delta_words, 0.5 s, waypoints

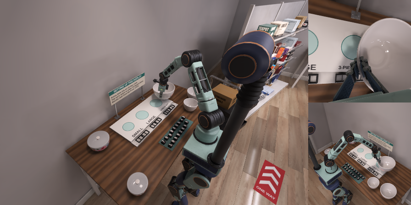R 71 815 1131, -6 95 30, 26 -27 92, 6. Base. Camera 944, 0 62 78, 100 -1 0

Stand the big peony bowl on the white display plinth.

R left 48 down 5 near 91 tipaway 2 ccw 2 tipleft 3 close 6 B500500500
